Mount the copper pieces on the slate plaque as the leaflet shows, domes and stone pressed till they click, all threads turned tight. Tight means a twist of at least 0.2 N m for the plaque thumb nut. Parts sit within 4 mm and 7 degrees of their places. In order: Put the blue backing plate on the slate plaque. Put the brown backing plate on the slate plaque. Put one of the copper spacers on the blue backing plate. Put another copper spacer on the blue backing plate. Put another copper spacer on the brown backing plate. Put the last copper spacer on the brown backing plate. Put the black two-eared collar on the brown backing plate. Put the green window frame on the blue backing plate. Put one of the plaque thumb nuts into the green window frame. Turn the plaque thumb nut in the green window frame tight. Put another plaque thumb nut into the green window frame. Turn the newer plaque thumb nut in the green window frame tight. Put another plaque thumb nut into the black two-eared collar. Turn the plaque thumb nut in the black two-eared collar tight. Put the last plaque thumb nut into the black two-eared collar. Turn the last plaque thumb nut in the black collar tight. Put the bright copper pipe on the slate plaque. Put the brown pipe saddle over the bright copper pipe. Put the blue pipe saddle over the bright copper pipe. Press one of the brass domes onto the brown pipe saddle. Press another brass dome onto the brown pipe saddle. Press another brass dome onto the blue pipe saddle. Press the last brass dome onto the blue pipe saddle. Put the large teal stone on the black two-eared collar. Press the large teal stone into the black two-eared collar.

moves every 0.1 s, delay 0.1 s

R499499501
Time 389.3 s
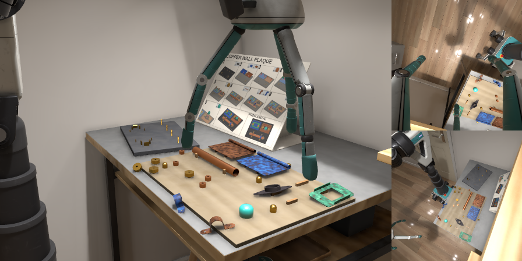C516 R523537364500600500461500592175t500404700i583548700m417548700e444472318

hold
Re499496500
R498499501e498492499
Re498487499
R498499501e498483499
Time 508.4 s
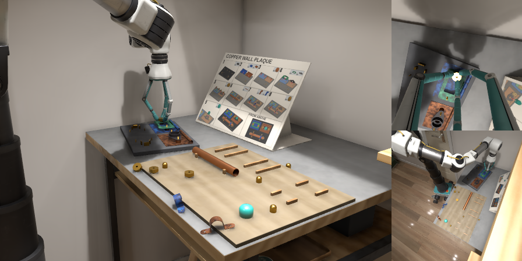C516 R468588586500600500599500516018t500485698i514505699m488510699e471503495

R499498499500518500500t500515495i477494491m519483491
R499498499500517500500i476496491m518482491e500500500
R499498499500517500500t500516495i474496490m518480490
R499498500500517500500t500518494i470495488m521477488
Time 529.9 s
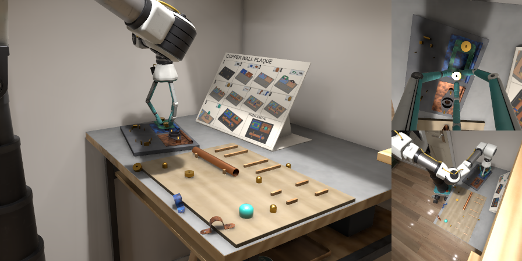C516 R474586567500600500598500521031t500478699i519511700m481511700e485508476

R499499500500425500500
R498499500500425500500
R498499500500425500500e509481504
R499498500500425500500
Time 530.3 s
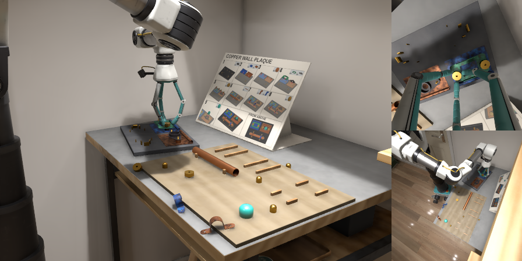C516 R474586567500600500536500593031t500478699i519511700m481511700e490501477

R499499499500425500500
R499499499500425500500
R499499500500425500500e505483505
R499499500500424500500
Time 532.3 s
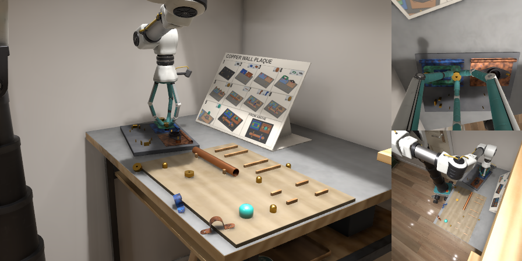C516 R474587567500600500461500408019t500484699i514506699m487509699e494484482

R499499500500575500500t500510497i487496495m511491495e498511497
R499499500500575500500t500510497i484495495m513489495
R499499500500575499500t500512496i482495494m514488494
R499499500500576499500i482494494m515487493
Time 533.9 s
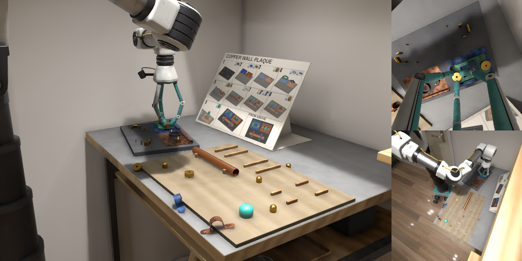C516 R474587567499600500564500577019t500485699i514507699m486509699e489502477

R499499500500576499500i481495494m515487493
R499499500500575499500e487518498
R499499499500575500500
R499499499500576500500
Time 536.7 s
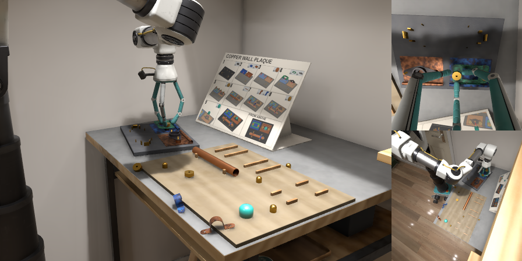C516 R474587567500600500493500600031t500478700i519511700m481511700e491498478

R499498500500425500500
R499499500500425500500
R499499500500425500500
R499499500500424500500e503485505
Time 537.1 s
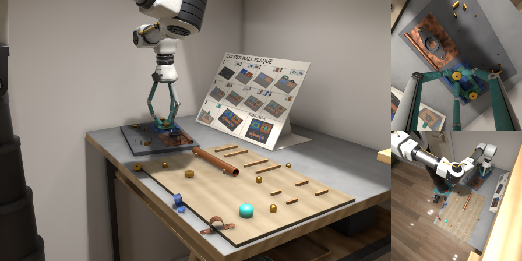C516 R474587567500600500419500558031t500478700i519511700m481511700e493493479

R499498500500424500500
R498498500500424500500
R498499500500425500500
R499499499500425500500e502487505
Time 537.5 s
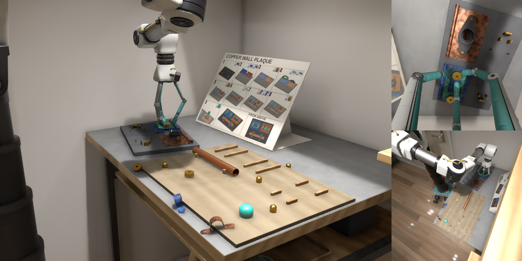C516 R474586567499600500404499473031t500478700i519511700m481511700e494488481

R499498500500425500500
R499499500500424500500t500504500i497498500m503499500
R499500500501424500500t500506500i495497500m505498500
R499501499501428500500t500506500e501492504
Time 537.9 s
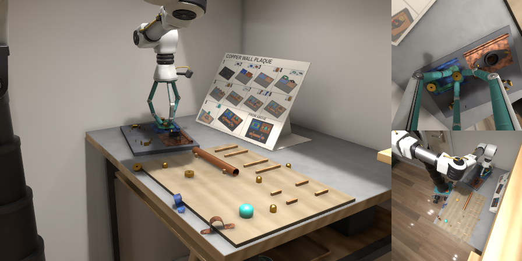C516 R474586567500600500460500408025t500481700i516509700m484510700e494484482

R499502499501449500500t500506500i495497500m504497500
R499501500500477500500t500503499i498499499m502499499
R498501499500515500500t500508497i492496497m510495497
R498501499500545500500t500512495i486492494m516491494
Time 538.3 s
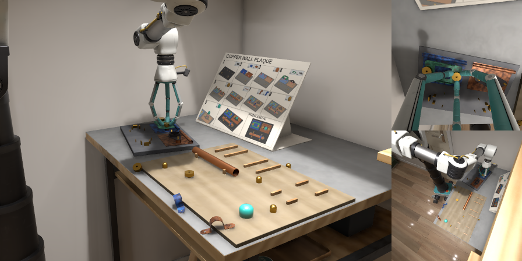C516 R475587567500600500495500400021t500484700i514508699m485509700e494483483

R498501499500565500500t500515495i483490493m519489493e499509498
R498500499499573500500i482492493m517488493
R498500499499575500500i481494493
R498500500499575500500m515487493
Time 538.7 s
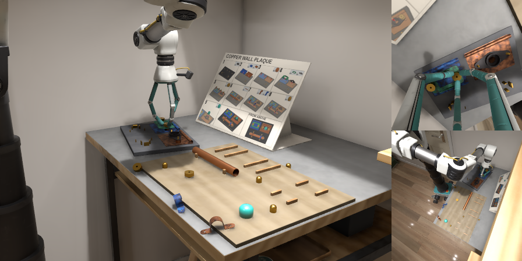C516 R475587567500600500433500425018t500485699i514506699m487510699e494485482

R498500500500576499500
R498500500500576499500e497512497
R498500500500576500500
R499500500500576500500i481495494
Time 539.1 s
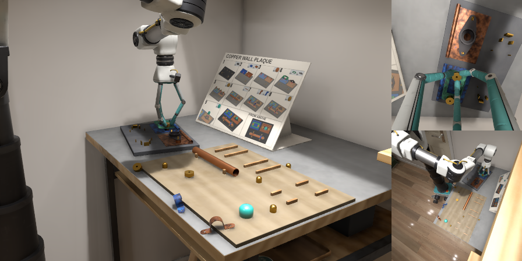C516 R474587567500600500401500515018t500485699i514506699m486509699e493490480

R499500500500576500500
R499500501500575500500e495514497
R499500501500575500500
R499499501500575500500
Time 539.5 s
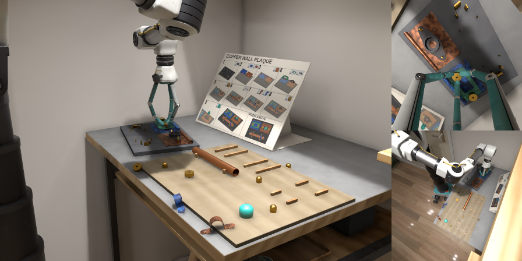C516 R474587567500600500449500586018t500485699i514507699m486509699e492495479

R499500501500576500500
R500500501500576499500e493516497
R500500501500576499500t500513496i481495494m516487493
R500500500500576500500
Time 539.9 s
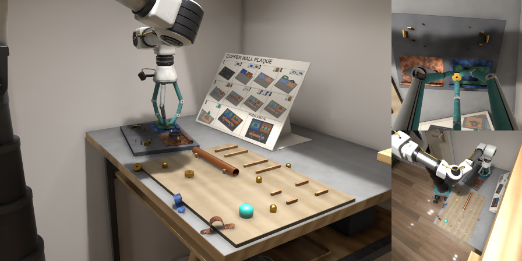C516 R474587567500600500535500594018t500485699i513507699m486509699e490501478

R500499500500576500500e491517496
R500500500500576500500
R500500500500576499500
R500500500500576499500e488519498
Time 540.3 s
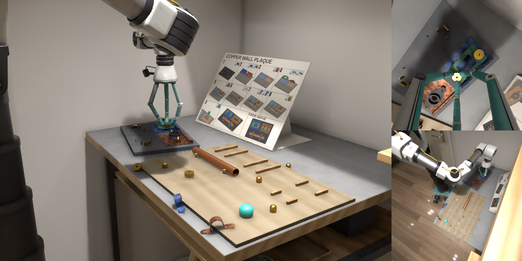C516 R474587567500600500595500532018t500485699i513508699m486509699e486507476

R500500499500576500500
R500500499500575500500
R500500499500575500500e484519499
R499499499499571500500t500510497i486497495m513491495
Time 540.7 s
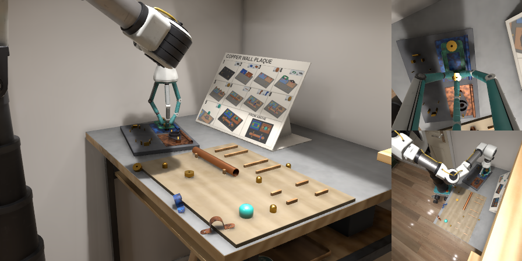C516 R474587568499600500585501447018t500485699i513508699m485509699e481514475

R499499499499551500500t500503499i495499499m505497499
R499498499500528499500t500499500i501500500m499500500
Rt500499500i501501500m499500500
R498498499500503499500t500499500i501502500m498501500
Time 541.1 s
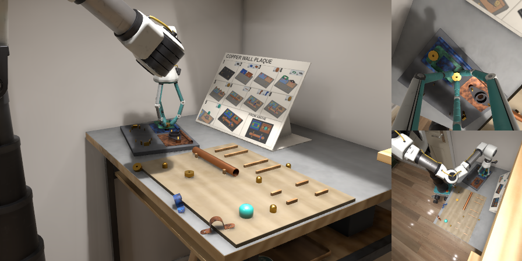C516 R474587567500600500554500416021t500483699i515507699m485510700e478517475

Rt500498500i501502500m498501500
Rt500497500i503502500m496502500
Rt500497500m498501500
hold
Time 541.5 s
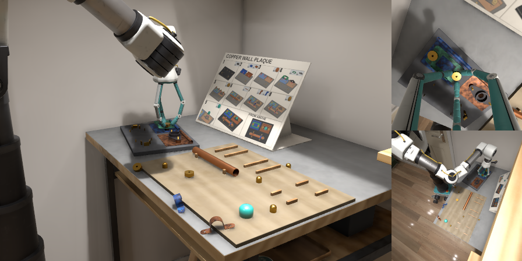C516 R474587567500600500553500415029t500480700i518510700m481511700e478517475

R499498500500487500500
R499497500500464500500t500499500
R499497500500443500500e516482501
R499497500500431500500
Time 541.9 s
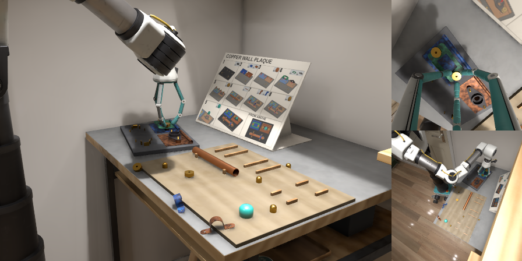C516 R474587567500600500578500437030t500478700i518511700m481511700e480515475

R499498500500427500500
R499499499500426500500e516479502
R499499500500426501500
R499499500500426500500
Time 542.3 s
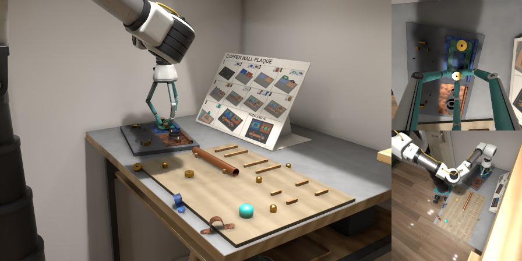C516 R474587567500600500600500507030t500478700i518510700m481511700e484510476

R499499500500426500500
R499499500500425500500e511480504
R499498500500425500500
R499499499500426500500
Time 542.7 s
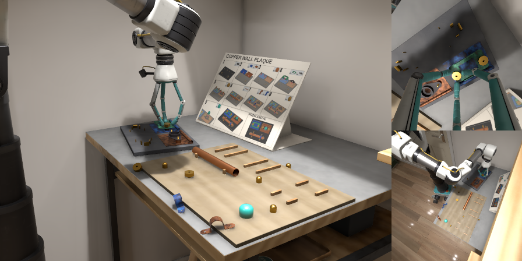C516 R475587567500600500549500587030t500478700i518510700m481511700e489501477

R499499499500426500500
R499499500499426500500e506482506
R498499500499426500500
R499498500500426500500
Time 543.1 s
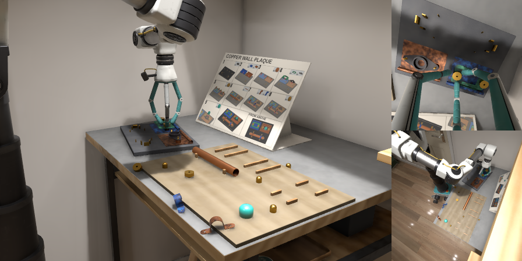C516 R475587567500600500476500597030t500478700i518510700m481511700e491497478

R499499499500425500500
R499499499500425500500e504485504
R499498500500425500500
R498498501500426500500
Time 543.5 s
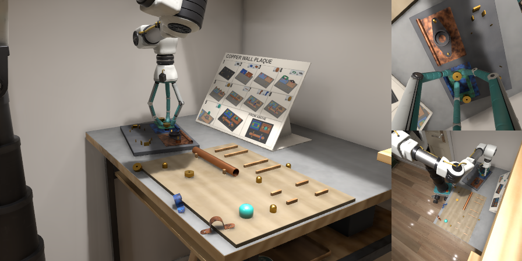C516 R475587567500600500410500543030t500478700i518510700m481511700e493492479

R499499500500426500500
R499499500500426500500e502487505
R499499499500426500500
R499498500500426500500
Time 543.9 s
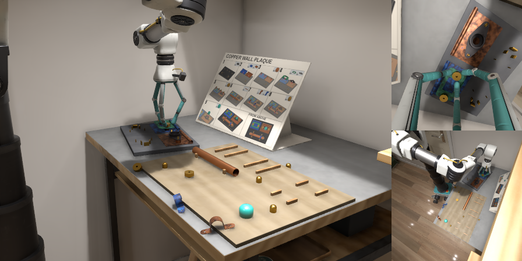C516 R475586567500600500414500449030t500478700i518510700m481511700e494486481

R498500500500425500500t500505500i496498500m504497500
R499501500500425500500e500489506
R498502500500438500500t500505500i496498500m505497500
R499501500500462500500t500505500i496497500m505497500
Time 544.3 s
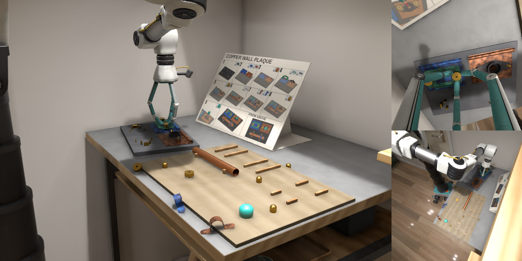C516 R474587567500600500472500404023t500482700i515509700m484509700e494484483

R498500500500496500500t500504499i496497499m505498499
R498500499500531500500t500510496i488493495m514493494
R498501499500556500500t500516493i480489491m522488490
R499500499500569500500t500512495i483493493m516490493e499510496
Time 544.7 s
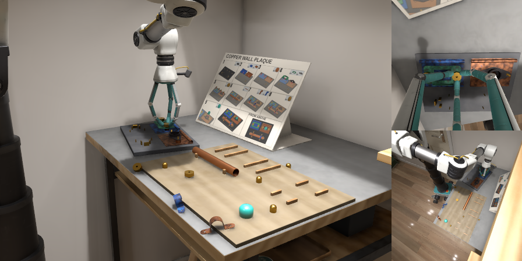C516 R474587567500600500463500407019t500484699i515506699m487509699e494484483

R499499499500573499500t500513496i482495494m515489494
R499499499500574499500
R498499500500574499500t500514496i480494493m518487492
R498499500500574500500t500516495i478492492m520486491e498512496
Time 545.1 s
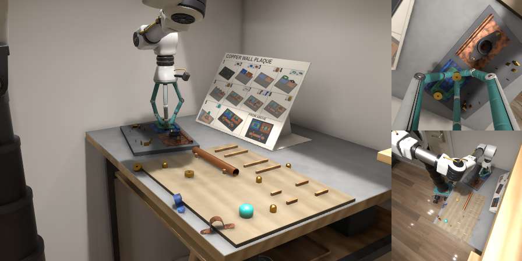C516 R475587567500600500410500457019t500485699i514507699m486509699e494487482

R499499500500575500500t500516494i477491491m522485490
R499499500500575500500
R499499500500575500500i477492491
R499499500500574500500e496513497
